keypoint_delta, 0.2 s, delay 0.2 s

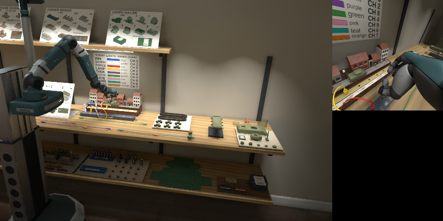R -424 643 1998, -9 84 54, 95 -9 29, 12, tips 17 28 106, 17 66 108, 7 44 74. Base. Camera 822, 1 35 94, 100 -4 0

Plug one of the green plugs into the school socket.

R583520496524529438528523451t500499500i500500500m500500500 B500500500
